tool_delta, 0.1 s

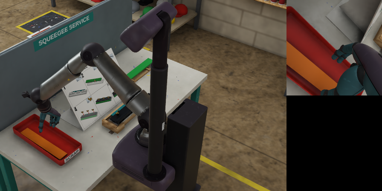R -443 1303 1383, -19 94 -29, 44 35 83, 71, tips 15 4 124, 24 90 126, 6 90 125, -10 41 63, -22 39 57. Base. Camera 1418, 2 62 79, 100 -3 0

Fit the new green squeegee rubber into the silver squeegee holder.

R479495487487495480499t500500500i500500500m500500500r500500502l501500502 B500500500
